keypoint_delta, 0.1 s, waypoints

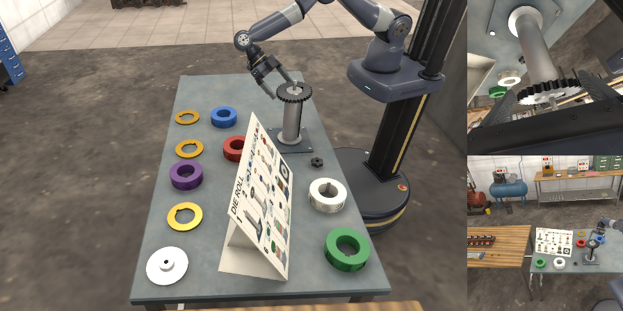R 161 583 1066, 63 68 -38, 59 -10 80, 110. Base. Camera 815, -2 65 76, 100 4 0

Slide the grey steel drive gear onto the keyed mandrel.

R508500494507500508493502491 B500500499
